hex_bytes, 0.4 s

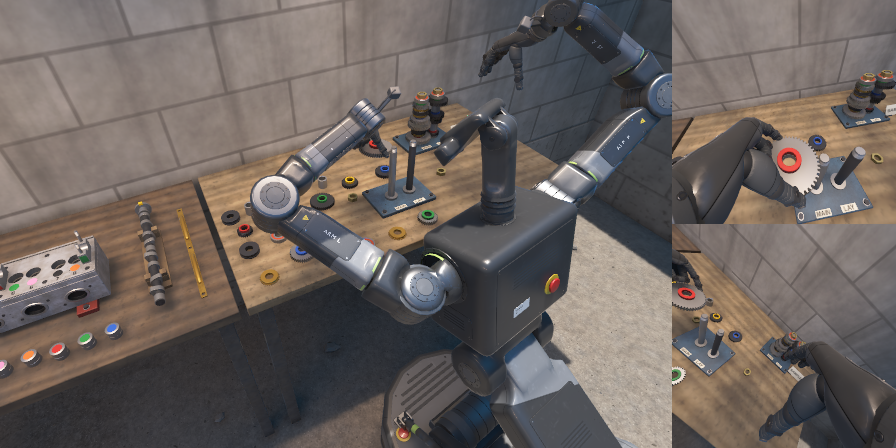R 416 460 1057, 0 100 0, -58 0 82, 96, tips 15 -12 123, 21 106 124, 4 106 125, -13 107 122, -28 104 102. L 77 612 999, 41 87 28, 56 0 -83, 58, tips 14 4 125, 15 -95 126, 6 -45 63, -10 -42 56, -22 -42 51. Base. Camera 842, -3 67 74, 100 5 0

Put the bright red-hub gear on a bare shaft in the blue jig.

7F8808805800800800000800800800800800800800800800800800800800800800A1081F98D73180695B8D3800800800800800800800800800800800800800800800800800800
